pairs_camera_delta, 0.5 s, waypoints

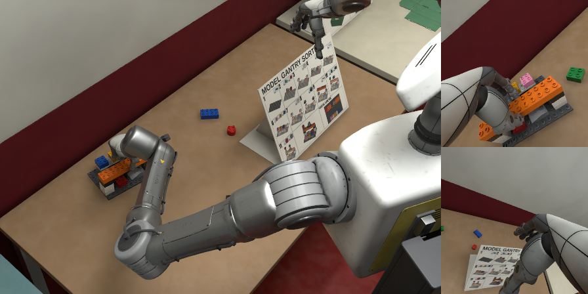R 225 -279 1367, -7 67 74, -37 -70 61, 104, tips 9 -10 133, 25 112 135, 7 113 135, -11 113 131. L -282 48 1592, -6 66 75, 62 62 -49, 25, tips 15 -31 134, 25 -72 135, 6 -72 135, -11 -47 60. Base. Camera 1306, 7 -67 -74

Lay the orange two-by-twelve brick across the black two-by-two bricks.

R: position x=-3 y=-1 z=+2 rotation rx=-0.1 ry=+0.1 rz=-0.1 | L: position x=+1 y=+1 z=+0 rotation rx=-0.5 ry=+0.3 rz=-0.3 grip=+2 thumb thumb_x=+0 thumb_y=+1 thumb_z=+0 index index_x=+0 index_y=-1 index_z=+0 middle middle_x=-1 middle_y=+0 middle_z=+0 ring ring_x=+0 ring_y=+1 ring_z=+0 | base forward=+0 left=+0 turn_left=+0.0
